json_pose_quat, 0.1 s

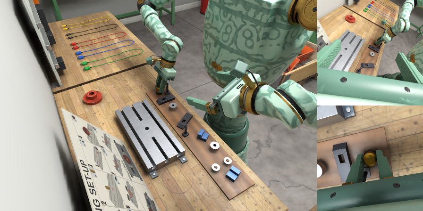R 324 -166 40, 34 0 -94, -1 -100 0, 25. L 380 214 327, 14 -91 -38, -96 -22 16, 110. Base. Camera 694 545 688, -33 -65 -69, -88 48 -3
{"right": {"position": [0.324, -0.166, 0.040], "rotation": [0.001, 0.985, -0.005, 0.171], "gripper": 0.025}, "left": {"position": [0.380, 0.214, 0.327], "rotation": [0.398, 0.677, -0.481, 0.389], "gripper": 0.110}, "base": [0.000, 0.000, 0.000]}

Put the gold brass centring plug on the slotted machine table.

{"right": {"position": [0.323, -0.166, 0.040], "gripper": 0.000}, "left": {"position": [0.380, 0.213, 0.327]}}
